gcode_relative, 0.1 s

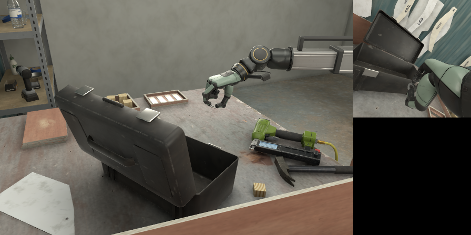R 337 748 190, 0 39 -92, 0 92 39, 10, tips 18 29 107, 18 62 109, 6 45 64, -10 42 57. Camera -423 1183 578, 83 -34 -44, -38 -93 0

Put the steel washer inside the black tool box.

G91 G1 X-14.0 Y19.2 Z2.2 A0.5 B0.0 C2.2 S0.0
